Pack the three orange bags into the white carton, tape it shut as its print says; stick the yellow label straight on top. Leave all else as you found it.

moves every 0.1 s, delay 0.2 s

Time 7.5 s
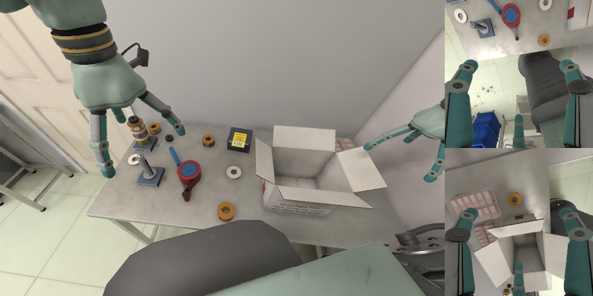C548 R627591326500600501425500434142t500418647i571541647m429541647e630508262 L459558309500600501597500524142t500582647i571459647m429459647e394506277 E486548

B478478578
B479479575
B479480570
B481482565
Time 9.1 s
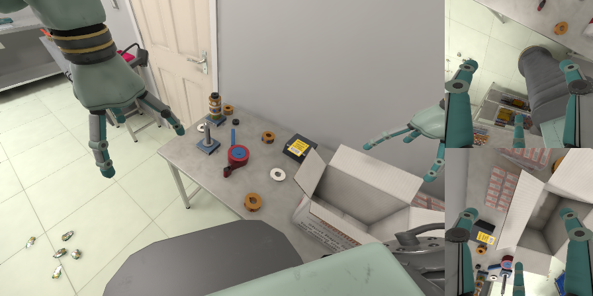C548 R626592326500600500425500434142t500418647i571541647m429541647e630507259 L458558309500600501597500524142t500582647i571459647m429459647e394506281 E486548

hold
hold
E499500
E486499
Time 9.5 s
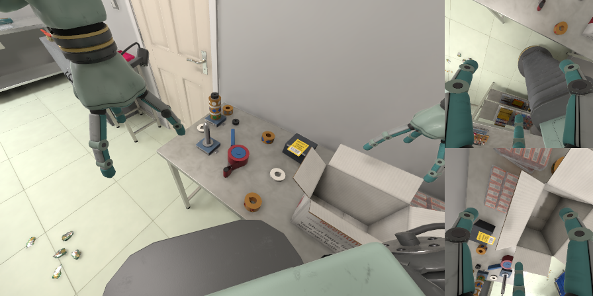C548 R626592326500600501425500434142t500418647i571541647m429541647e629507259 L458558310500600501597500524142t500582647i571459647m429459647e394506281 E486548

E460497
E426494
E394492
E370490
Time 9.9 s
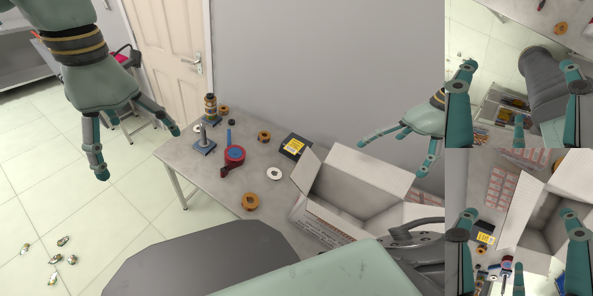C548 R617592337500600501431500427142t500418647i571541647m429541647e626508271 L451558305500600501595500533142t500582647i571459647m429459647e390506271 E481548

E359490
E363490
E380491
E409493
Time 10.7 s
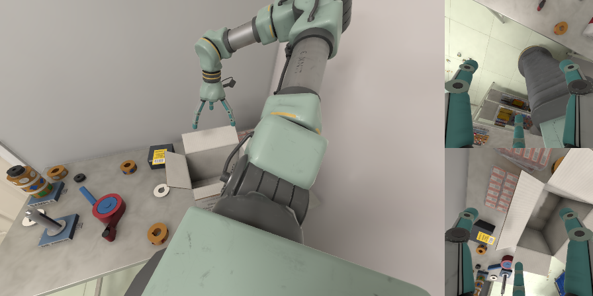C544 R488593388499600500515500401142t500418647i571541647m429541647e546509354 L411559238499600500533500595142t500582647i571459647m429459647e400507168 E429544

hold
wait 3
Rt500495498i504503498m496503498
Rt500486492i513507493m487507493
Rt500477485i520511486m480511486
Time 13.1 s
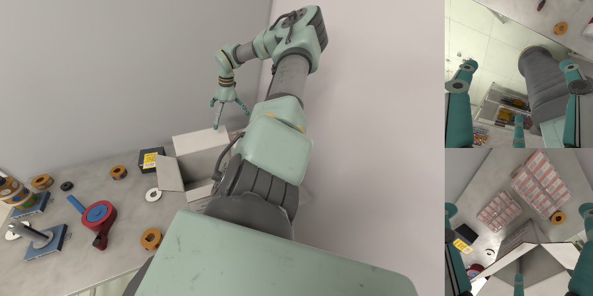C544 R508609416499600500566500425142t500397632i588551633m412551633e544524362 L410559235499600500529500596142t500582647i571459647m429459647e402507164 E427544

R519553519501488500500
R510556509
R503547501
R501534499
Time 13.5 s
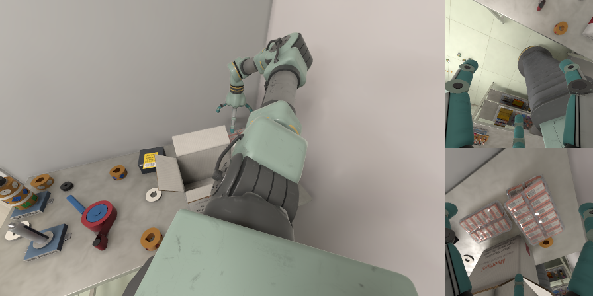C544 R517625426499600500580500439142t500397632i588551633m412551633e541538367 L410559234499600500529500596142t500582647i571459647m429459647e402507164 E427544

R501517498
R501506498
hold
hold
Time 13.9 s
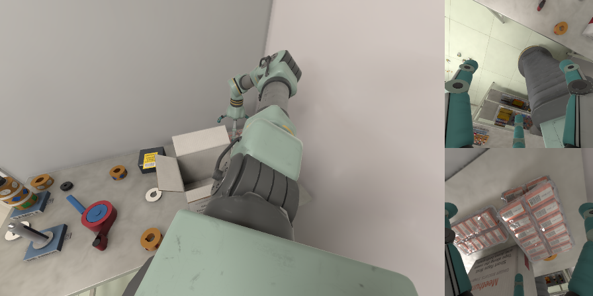C544 R518637426499600500580500440142t500397632i588551633m412551633e540543368 L410560234499600500529500596142t500582647i571459647m429459647e402507164 E427544

hold
R503504495
R507510490
R511517484
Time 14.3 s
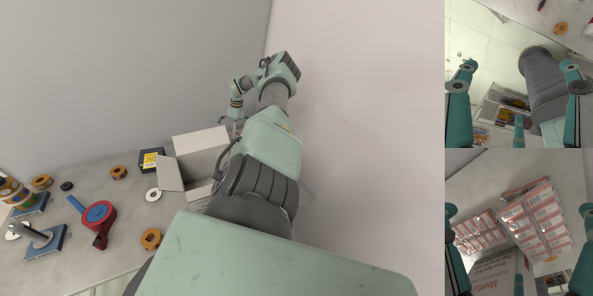C544 R518638426500600500580501440142t500397632i588551633m412551633e540544368 L410559234499600500529500596142t500582647i571459647m429459647e402507164 E427544

R514521481500499499500
R515524480
R514525482t500503503i496498503m504498503
R509525488t500511509i489494509m511494509
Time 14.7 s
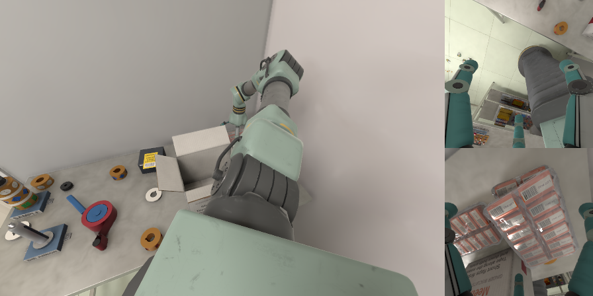C544 R521644421500600500580500440142t500397632i588551633m412551633e541543368 L410559234499600500529500596142t500582647i571459647m429459647e402507164 E427544

R504524494
R501521497t500511508i490494508m510494508
R501517498t500512507i488493507m512493507
R501511499t500511507i487492506m513492506
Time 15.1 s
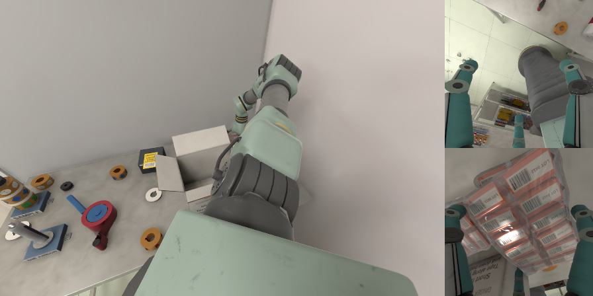C544 R524654418500600500580500440142t500407640i580547640m419547640e540547369 L410560235499600500529500596142t500582647i571459647m429459647e402507165 E427544

Rt500511505i488492505m513493505
Rt500510503
Rt500510502i494496503m507497503
Rm513493503
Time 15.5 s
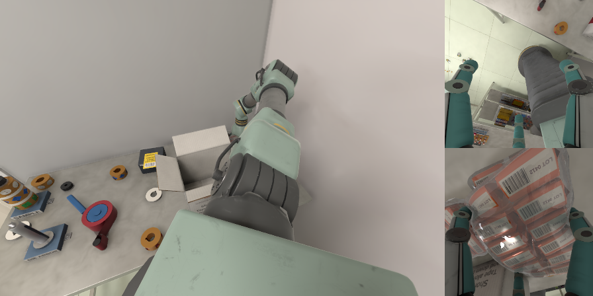C544 R524656418500600500580500440142t500414645i573542644m427542644e540549369 L410560235499600500529500596142t500582647i571459647m429459647e402507165 E427544

R500501498t500495498m515492502
hold
Rt500507504i485491504m511494503
Rt500522508i471483506m523487505
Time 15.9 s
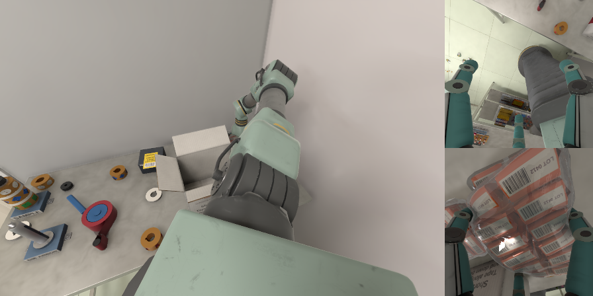C544 R524657418501600500580500440142t500412643i573542644m435537645e539549369 L410560235499600500529500596142t500582647i571459647m429459647e402507165 E427544

Rt500532508i459476503m536480502
Rt500530505i460477501m538479500
Rt500525502i466480498m533482497
Rt500523498i471483495m528486494
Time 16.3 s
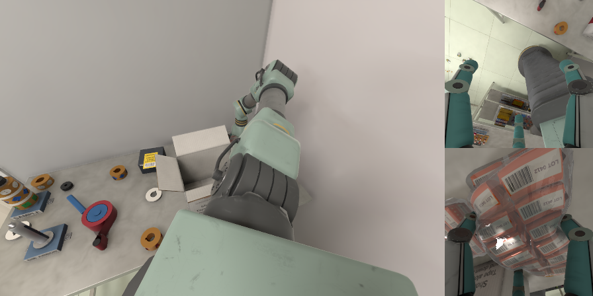C544 R524657418501600500580499440111t500431650i554531649m448528649e539549369 L410560235499600500529500596142t500582647i571459647m429459647e402507165 E427544

Rt500524496i472484492m527487492
Rt500520495i478487493m521490493
Rt500515496i485491495m516493495
Rt500511497i490494497m512495497
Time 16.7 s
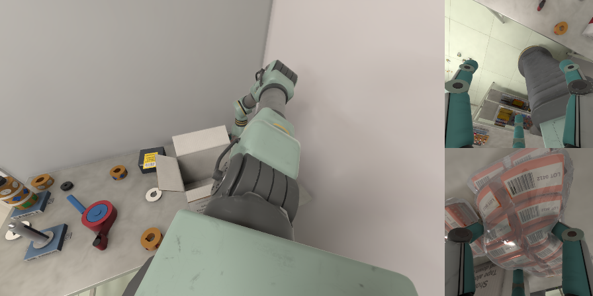C544 R524657418500600500580500440073t500448648i536521646m464519646e539549369 L410560235499600500529500596142t500582647i571459647m429459647e402507165 E427544

Ri492495499m510496499
Rt500507499i494496499m508497499
Rt500505500i496497500m506498500
Rt500504500i496497500m505498500
Rt500504500i496498500m505499500
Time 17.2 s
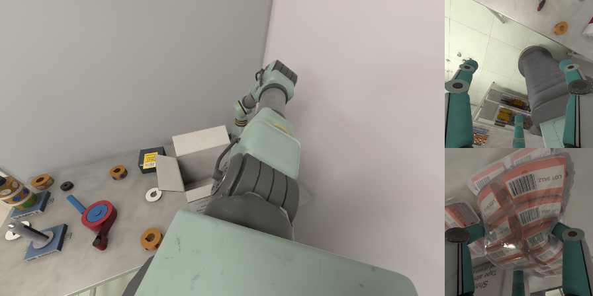C544 R524657418500600500580500441077t500449647i538522647m462520647e539549369 L410560235499600500529500596142t500582647i571459647m429459647e402507164 E427544

R501497499t500507500i493495499m509497499
R501490500t500516498i482489495m519490495
R501481501t500526495i471483490m530484489
R500472504500501501500t500529494i467481487m533482486
R497463508i471483489m529485488
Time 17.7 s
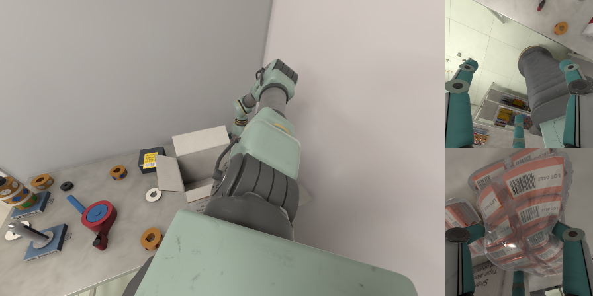C544 R524655418501600500580499441066t500455646i534520646m467518646e540548368 L410559234499600500529500596142t500582647i571459647m429459647e402507164 E427544

R493453515t500515497i481489494m519491494
R491444520501501500500t500508499i488493497m511496498
R491435516500503500500t500504500i492496499m507499500e504483496
R492432507500504500500t500502500i494497499m505500500
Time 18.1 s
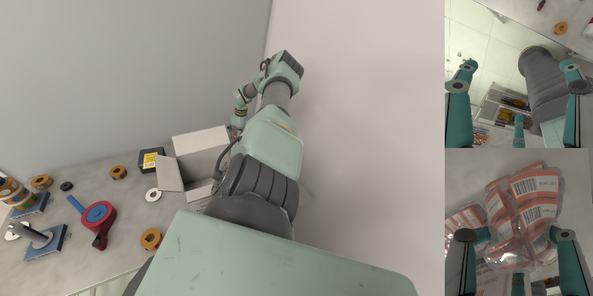C544 R522640423500600500580500440042t500467645i525514645m478510644e541541367 L410559234499600500529500596142t500582647i571459647m429459647e402507164 E427544

R494430498500506500500t500502500i495497499m504500500
R496430491500507500500t500502500i495497499m504500500
R496430488500508500500t500502500i496497499m503501500
R495433485500509500500t500502500i496497499m503501499
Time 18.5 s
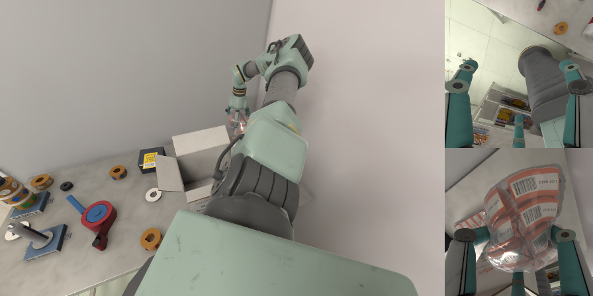C544 R519617424500600500575500434049t500463646i528516647m474512646e544530363 L410559234499600500529500596142t500582647i571459647m429459647e402507164 E427544

R491442479500513500500t500502500i496497499m503500499
R488454473500517499500t500502500i496497499m503500499
R486469468500521500500
R485482466500523500500i496498499
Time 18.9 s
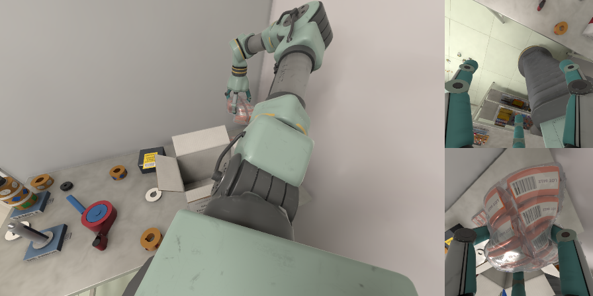C544 R516596418500600500565500424053t500462647i529517647m473514647e546516357 L410559234499600500529500596142t500582647i571459647m429459647e402507164 E427544

R486492465499523500500
R485496466499523500500t500502500m503500500e504488491
R485497466499523500500
R485497466500523500500t500502499i496497499m503500499
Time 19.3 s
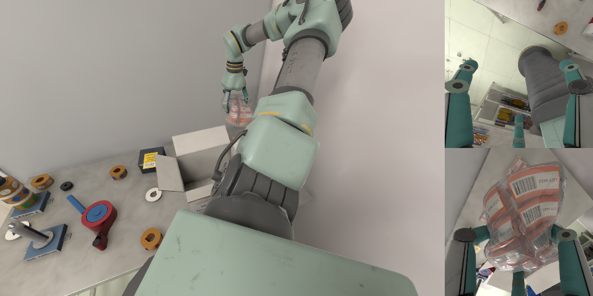C544 R510593406500600500541500409054t500461647i530518648m472515647e548508352 L410559234499600500529500596142t500582647i571459647m429459647e402507164 E427544

R485497466500523500500
R486497466500524500500
R485497466499524500500
R485498466499524500500
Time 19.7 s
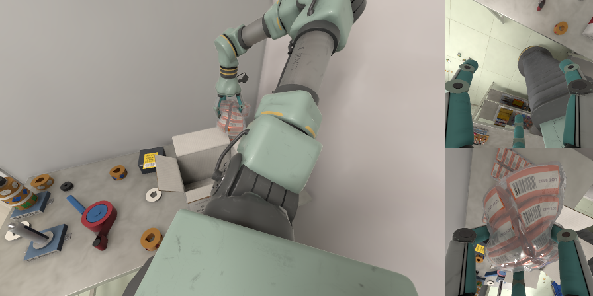C544 R505593396500600500517500401055t500461647i530518648m472515647e549505349 L410560234499600500529500596142t500582647i571459647m429459647e402507164 E427544

R485499466500523500500
R486501466500523500500
R486502466500523500500
R485504466499524500500
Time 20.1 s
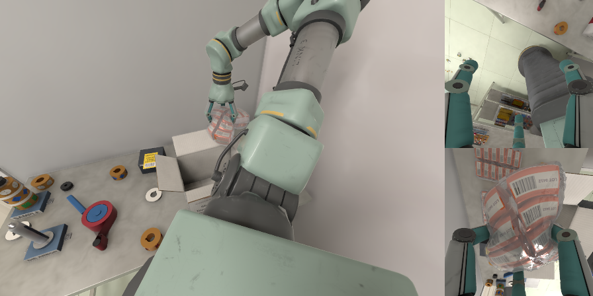C544 R499593383500600501484501401055t500461647i530517648m472515647e548499345 L410560235499600500529500596142t500582647i571459647m429459647e402507164 E427544

R485506465499524500500
R485508466499523500500
R486508467500523500500
R487507469500521500500
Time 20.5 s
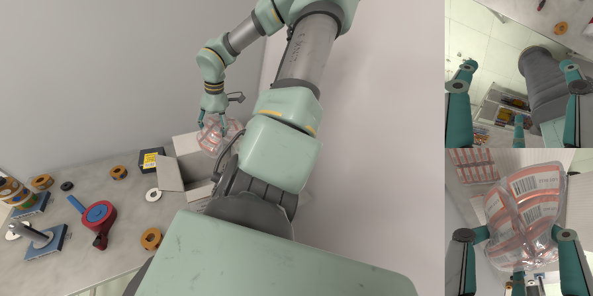C544 R494596373500600500460500409055t500461647i530517648m472515647e545496345 L410560235499600500529500596142t500582647i571459647m429459647e402507165 E427544

R490505474500517500500
R493503481499512500500
R496501489499507501500
R499499495
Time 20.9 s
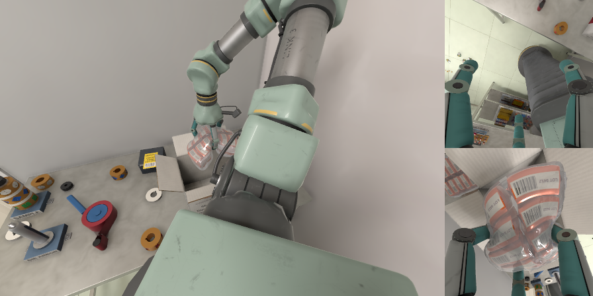C544 R489599363500600501438501422055t500461647i530518648m472515647e539494345 L410560235499600500529500596142t500582647i571459647m429459647e402507165 E427544

hold
hold
hold
R501497498
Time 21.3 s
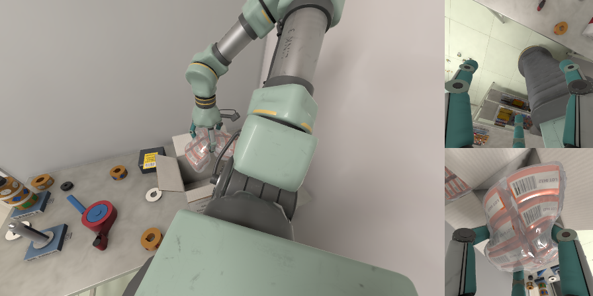C544 R488600362500600500436500423055t500461647i530518648m472515647e539494345 L411560235499600500529500596142t500582647i571459647m429459647e402507165 E427544

hold
hold
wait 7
R501505498e497507507
R501514498e493511511
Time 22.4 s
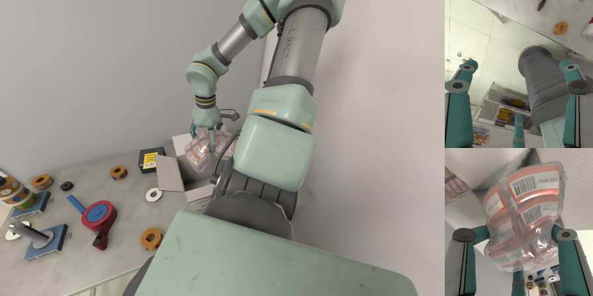C544 R488600362500600500436500423055t500461647i530517648m472515647e539494345 L410560235499600500529500596142t500582647i571459647m429459647e402507165 E427544

R501528498e488517519
R501538499e483523524
R500544499e481528527
R500546498e481533528
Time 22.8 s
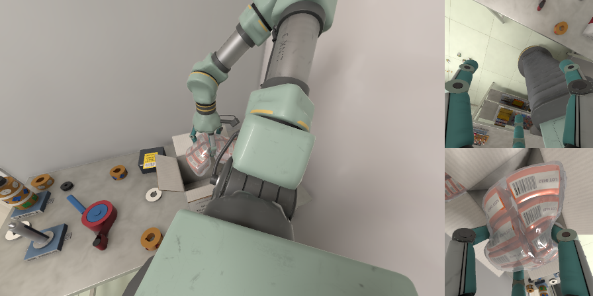C544 R488609362500600500436500423055t500461647i530517648m472515647e536499351 L410560235499600500529500596142t500582647i571459647m429459647e402507165 E427544

R501547498e483537527
R501547498e487540526
R501547498
R501547498
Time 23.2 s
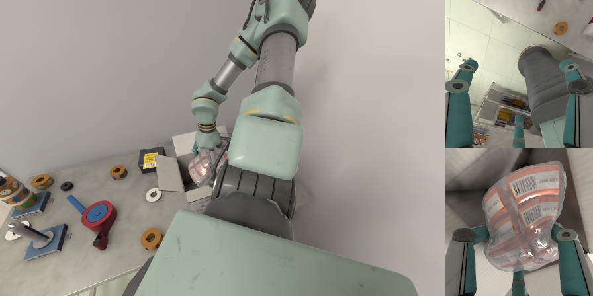C544 R488625362500600500436500423055t500461647i530517648m472515647e532507358 L411560235499600500529500596142t500582647i571459647m429459647e402507165 E427544

R501546498501500499500
R501546498
R500545498
R501542498500501500500
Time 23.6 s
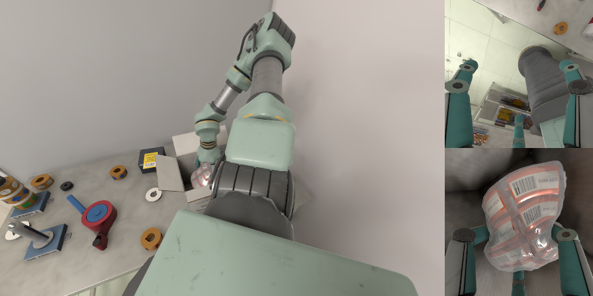C544 R488642362500600500436500423055t500461647i530517648m472515647e530524366 L411559235499600500529500596142t500582647i571459647m429459647e402507164 E427544

R501535498
R501527498
R500520498
R501516498t500502500i496498499m502500500
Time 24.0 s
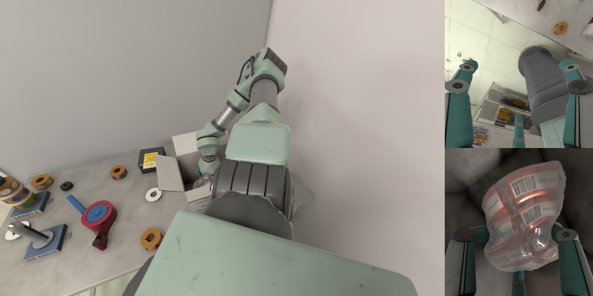C544 R488659361501600500435500424055t500461647i530517648m472515647e531545371 L411559234499600500529500596142t500582647i571459647m429459647e402507164 E427544

R501509498t500492502i505503501m493505502
R501503499t500476503i523514502m474516503
Rt500468500i534520499m464522500
Rt500470497i533519496m467520497
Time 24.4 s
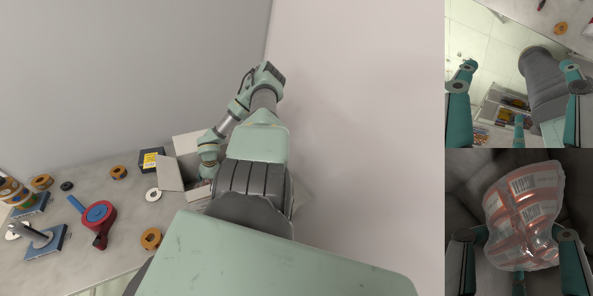C544 R488664361500600500435500424072t500452649i537521649m465519649e532551371 L410559234499600500529500596142t500582647i571459647m429459647e402507164 E427544

Rt500482497i519511496m477514495
Rm489507496
Rm497502499
Rm501499500
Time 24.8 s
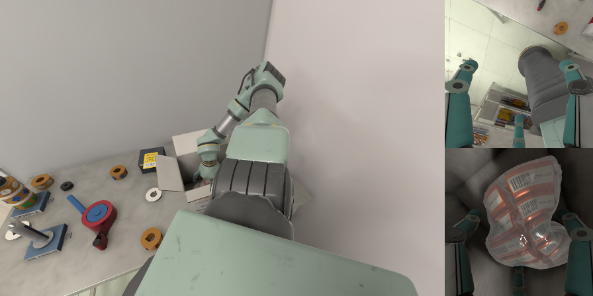C544 R488664362501600500435500424139t500423647i567539647m432539647e532551371 L410559235499600500529500596142t500582647i571459647m429459647e402507165 E427544

hold
hold
Rt500501500
hold
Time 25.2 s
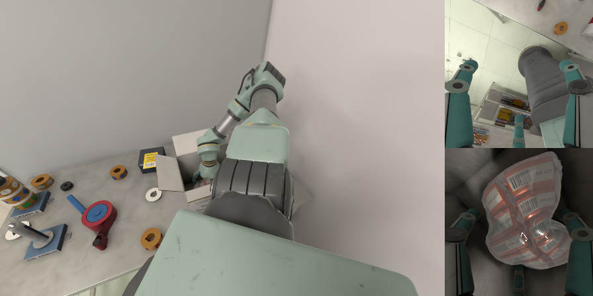C544 R488664362501600500435500424141t500421647i568539646m432539646e532551371 L411559235499600500529500596142t500582647i571459647m429459647e402507165 E427544

hold
hold
hold
hold
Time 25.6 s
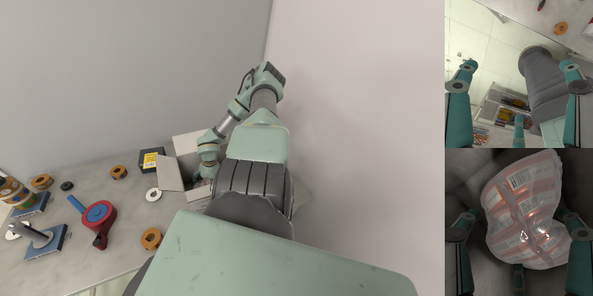C544 R488664362501600500435500424140t500422647i568539646m432539646e532551371 L411559235499600500529500596142t500582647i571459647m429459647e402507165 E427544

R501491499t500495500i504502500m496503500
R501483499t500496500i503502500m497502500
R500475499501499501500t500491497i507504497m493504497
R501470498m495503497
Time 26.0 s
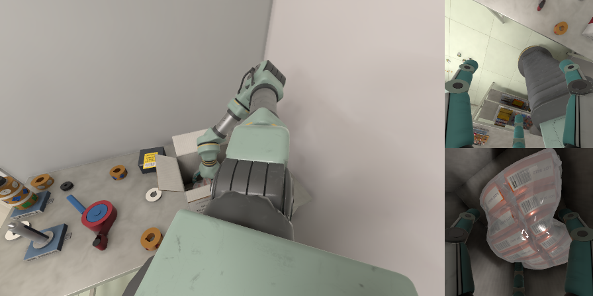C544 R488661362501600500435500424142t500419647i571541646m429541646e532548371 L411559235499600500529500596142t500582647i571459647m429459647e402507165 E427544

R501459499t500495497e492454495
R501448499
R500439499
R501434498
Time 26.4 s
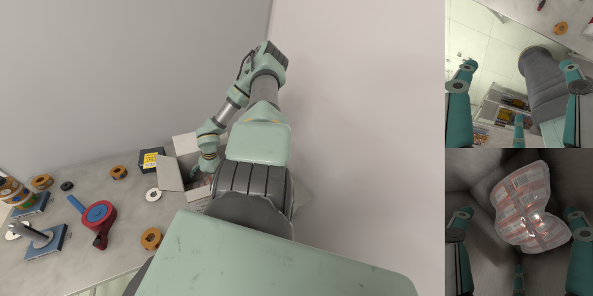C544 R488649362500600501436501423142t500413644i576544644m424544643e529533369 L411560235499600500529500596142t500582647i571459647m429459647e402507164 E427544

R501432498
R502431499499499500500t500497498i503502498m497502498
R503433503499497500500t500488492i510506492m490506492
R506438508499494500500t500485489i513508490m487508490
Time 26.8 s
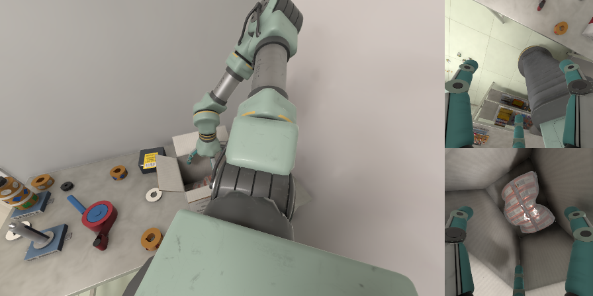C544 R488628362500600501436501423142t500412643i576544643m424544643e530515363 L411560235499600500529500596142t500582647i571459647m429459647e402508165 E427544

R510455516500487500500
R513473524500481500500
R515487530500477500500
R516494532500477500500i501500499
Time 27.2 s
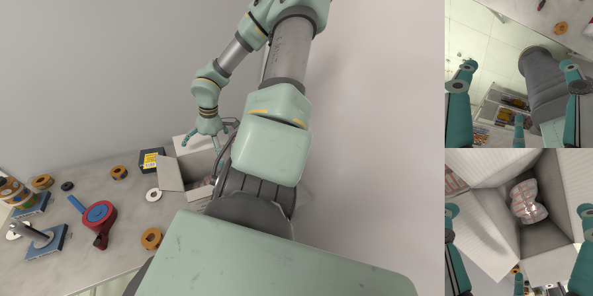C544 R490608366500600501444500417142t500398633i588551634m412551634e536499351 L411560235499600500529500596142t500582647i571459647m429459647e402507165 E427544

R517497532500476500500
R517498532500476500500
R517498531500476500500
R516498531500476500500
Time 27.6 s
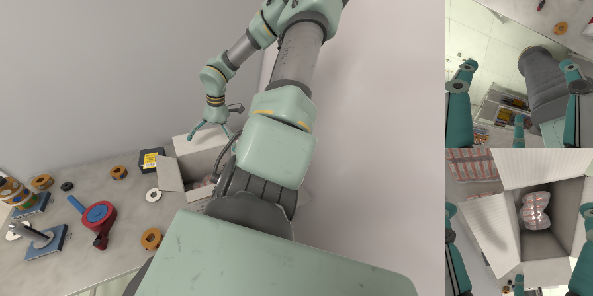C544 R497606379499600500474500404142t500397632i589552633m411552633e543502350 L410560235499600500529500596142t500582647i571459647m429459647e402507165 E427544

R517499531501476499500
R516500531501476500500
R517501531501477500500
R516502532501477500500
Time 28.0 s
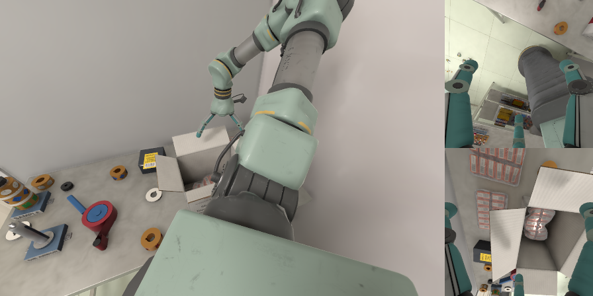C544 R502607389500600500499500400142t500397632i589551633m411552633e545505352 L410560235499600500529500596142t500582647i571459647m429459647e402508165 E427544

R517503532501476500500
R517504532501476500500
R517505531500476500500
R517506531500477500500
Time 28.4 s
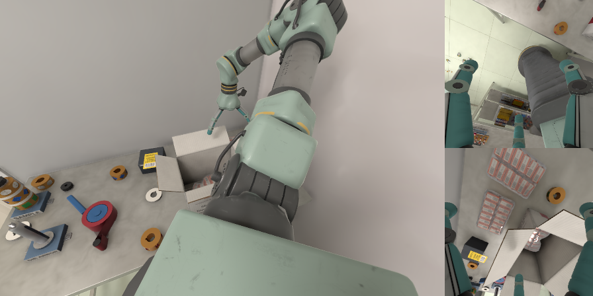C544 R508608403499600500532500405142t500397632i589551633m411552633e547513355 L410560235499600500529500596142t500582647i571459647m429459647e402508165 E427544

R516509531501476500500
R516514531501476500500
R516526530501477500500
R515538528501479500500
